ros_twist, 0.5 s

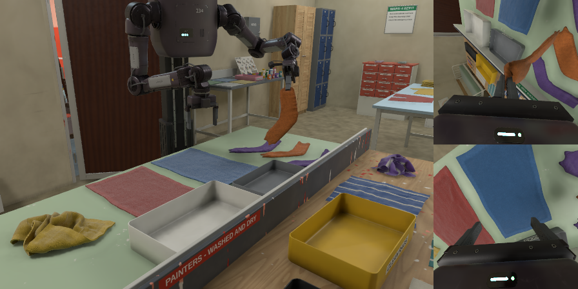R 367 -75 210, 0 0 -100, 0 100 0, 110. L 423 330 333, 54 -47 -70, -40 58 -71, 4. Base. Camera 1564 -671 562, -83 46 -31, 49 87 0

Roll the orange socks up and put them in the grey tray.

right_twist: {linear: {x: 0.000, y: 0.000, z: 0.000}, angular: {x: 0.00, y: 0.00, z: 0.00}}
right_gripper: {position: 0.110}
left_twist: {linear: {x: 0.000, y: 0.000, z: 0.000}, angular: {x: 0.00, y: 0.00, z: 0.00}}
left_gripper: {position: 0.004}
cmd_vel: {linear: {x: 0.000, y: 0.000}, angular: {z: 0.000}}
